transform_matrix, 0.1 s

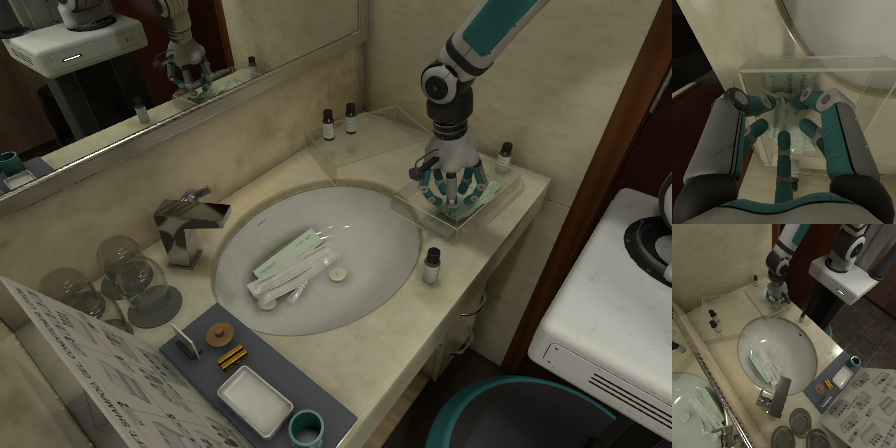R 420 -85 868, -14 -11 -98, 48 -88 2, 41, tips 0 -29 147, 28 -9 147, 17 23 147, -17 23 146, -28 -9 147. Base. Camera 149 565 1416, 50 -54 -68, -76 -65 -4
matrix: 0.866 0.479 -0.142 0.420 0.468 -0.878 -0.105 -0.085 -0.175 0.025 -0.984 0.868; gripper: 0.041; thumb: 0.000 -0.029 0.147; index: 0.028 -0.009 0.147; middle: 0.017 0.023 0.147; ring: -0.017 0.023 0.146; little: -0.028 -0.009 0.147
base: 0.000 0.000 0.000

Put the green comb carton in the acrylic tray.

matrix: 0.866 0.478 -0.143 0.420 0.467 -0.878 -0.105 -0.085 -0.176 0.024 -0.984 0.882; gripper: 0.042; middle: 0.018 0.024 0.146; little: -0.028 -0.009 0.146
